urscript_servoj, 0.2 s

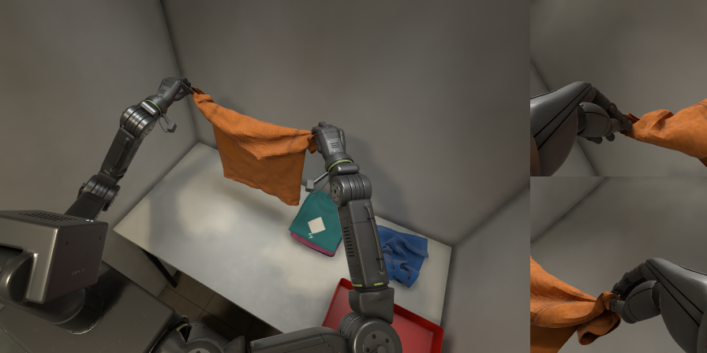R joints 80 56 -59 95 93 -22 -7, 645 -175 548, 62 51 -59, 45 37 81, 0, tips 13 38 102, 19 48 105, 3 50 107, -11 43 102, -23 45 92. L joints 52 36 -18 110 15 -60 30, 649 254 547, 83 -1 -56, -56 1 -83, 0, tips 11 -43 103, 20 -36 103, 3 -46 107, -10 -38 102, -23 -40 92. Torso joints 820. Base. Camera 101 -329 1069, 54 31 -78, 49 -87 -1
servoj([1.3997, 0.9690, -1.0307, 1.6518, 1.6237, -0.3864, -0.1145]) # right
rq_move(255) # right
set_thumb([0.013, 0.038, 0.102]) # right
set_index([0.019, 0.048, 0.105]) # right
set_middle([0.003, 0.050, 0.107]) # right
set_ring([-0.011, 0.043, 0.102]) # right
set_little([-0.023, 0.045, 0.092]) # right
servoj([0.9153, 0.6242, -0.3131, 1.9244, 0.2656, -1.0424, 0.5195]) # left
rq_move(255) # left
set_thumb([0.011, -0.043, 0.103]) # left
set_index([0.020, -0.036, 0.103]) # left
set_middle([0.003, -0.046, 0.107]) # left
set_ring([-0.010, -0.038, 0.102]) # left
set_little([-0.023, -0.040, 0.092]) # left
set_torso([0.820])
set_base([0.000, 0.000, 0.0000])

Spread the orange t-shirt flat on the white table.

servoj([1.3997, 0.9695, -1.0308, 1.6526, 1.6224, -0.3861, -0.1129]) # right
set_thumb([0.015, 0.052, 0.095]) # right
set_index([0.017, 0.037, 0.101]) # right
set_middle([0.003, 0.042, 0.102]) # right
set_thumb([0.015, -0.061, 0.094]) # left
set_index([0.017, -0.030, 0.100]) # left
set_middle([0.004, -0.036, 0.102]) # left
set_ring([-0.010, -0.039, 0.102]) # left
set_base([0.000, 0.000, -0.0001])
